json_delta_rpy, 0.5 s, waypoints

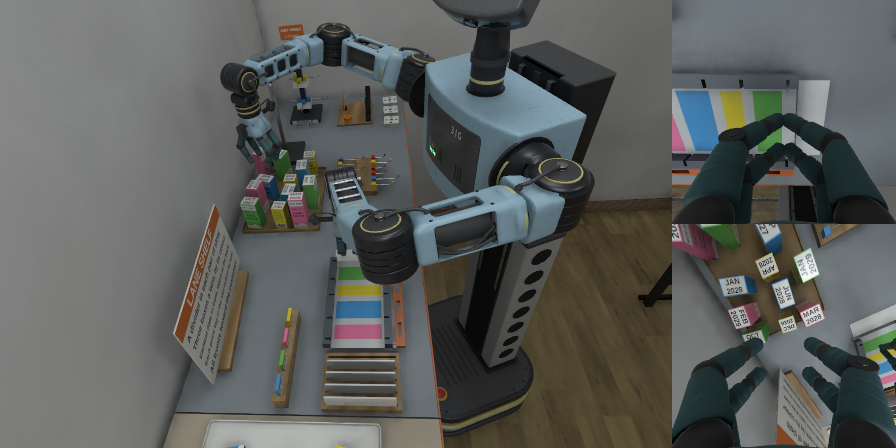R 480 -335 1056, 0 0 -100, -68 73 0, 41, tips 19 -29 131, 19 29 131, -19 29 131, -19 -29 131. L 335 -75 885, 0 0 -100, -37 -93 0, 0, tips 19 6 132, 19 -7 132, -19 -6 131, -19 7 131. Base. Camera 493 599 1656, -14 -70 -70, -95 30 -12

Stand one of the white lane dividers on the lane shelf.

{"right": {"position": {"x": 0.3, "y": 0.0, "z": -0.2}, "grip": 0.38, "thumb": {"thumb_x": 0.0, "thumb_y": -0.2, "thumb_z": 0.0}, "index": {"index_x": 0.0, "index_y": 0.5, "index_z": 0.6}, "middle": {"middle_x": 0.0, "middle_y": 0.5, "middle_z": 0.6}, "ring": {"ring_x": 0.0, "ring_y": -0.5, "ring_z": 0.6}}, "left": {"position": {"x": -18.9, "y": -20.2, "z": -15.5}, "thumb": {"thumb_x": 0.0, "thumb_y": -2.9, "thumb_z": -2.2}, "index": {"index_x": 0.0, "index_y": 6.0, "index_z": -3.0}, "middle": {"middle_x": 0.0, "middle_y": 5.3, "middle_z": -2.5}, "ring": {"ring_x": 0.0, "ring_y": -4.0, "ring_z": -2.0}}, "base": {"forward": 0.2, "left": 0.1, "turn_left": 0.0}}
